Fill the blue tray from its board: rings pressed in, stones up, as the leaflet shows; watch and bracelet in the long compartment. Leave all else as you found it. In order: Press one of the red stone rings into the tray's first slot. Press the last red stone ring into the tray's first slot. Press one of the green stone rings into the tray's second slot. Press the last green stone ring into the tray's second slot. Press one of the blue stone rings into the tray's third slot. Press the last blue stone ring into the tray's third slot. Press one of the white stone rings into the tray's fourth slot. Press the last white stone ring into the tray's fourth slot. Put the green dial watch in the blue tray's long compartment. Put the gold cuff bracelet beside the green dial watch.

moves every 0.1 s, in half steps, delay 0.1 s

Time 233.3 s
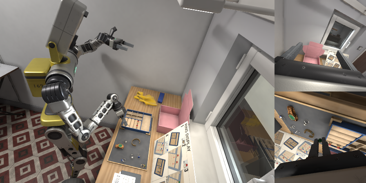C537 R507709427551580468480547586012e442690387 L501597499594507467468486406110e416631568

R517494519458438514500
R517496521459436516500
R515496521459436516500e548476485
R515498521457436516500
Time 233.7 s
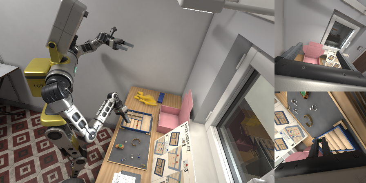C537 R511708432557576470440564547012e451686384 L501597499594507467468486406110e416631568

R517500519456436514500
R517502521458436514500
R517504521459438516500
R517506521457438516500
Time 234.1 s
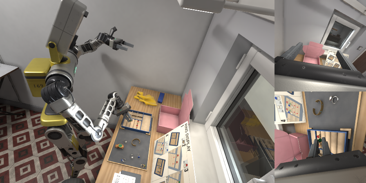C537 R514708436563574474423563490012e461681382 L501597499594507467468486406110e416631568

R515506521458436514500
R515508519458436514500
R515510519457436516500
R517510521457436516500
